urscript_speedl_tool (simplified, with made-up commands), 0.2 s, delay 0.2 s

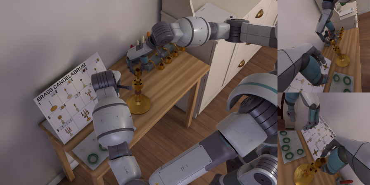R -15 1204 1069, 1 100 -1, -100 1 8, 8, tips 14 38 153, 31 76 155, 9 56 87. L -113 1177 901, 1 100 0, -2 0 -100, 44, tips 21 -26 153, 30 -90 154, 6 -90 154. Base. Camera 1485, 0 79 61, 100 1 0

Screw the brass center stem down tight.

right: speedl(in_tool([0.000, 0.000, 0.000, 0.00, 0.00, 0.00]), a=5)
right: rq_move(229)
right: set_thumb([-0.005, -0.053, 0.009])
right: set_index([-0.006, 0.051, 0.011])
right: set_middle([0.000, 0.000, 0.000])
left: speedl(in_tool([0.000, 0.000, 0.000, 0.00, 0.00, 0.00]), a=5)
left: rq_move(161)
left: set_thumb([0.000, 0.000, 0.000])
left: set_index([0.000, 0.000, 0.000])
left: set_middle([0.000, 0.000, 0.000])
set_base([0.000, 0.000, 0.00])
